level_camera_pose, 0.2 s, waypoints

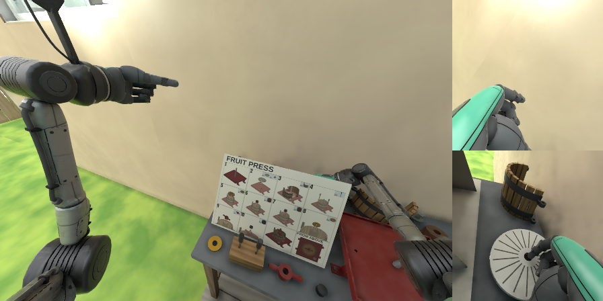R 391 581 437, -21 97 -14, -59 0 81, 51, tips 15 2 124, 15 92 125, 6 44 74, -10 40 66, -22 39 59. L -154 91 410, 79 23 56, 60 -14 -79, 72, tips 15 12 123, 15 -106 124, 6 -43 75, -10 -40 66, -21 -39 60. Base. Camera 624, 0 60 80, 100 0 0
R598645359479597486441500581051t500500500i500500500m500500500r500500500l500500500 L461523352579523556560486421072t500500500i500500500m500500500r500500500l500500500 B500500500

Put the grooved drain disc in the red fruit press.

R597646359479597486441499581052l501500500 Ll501500500
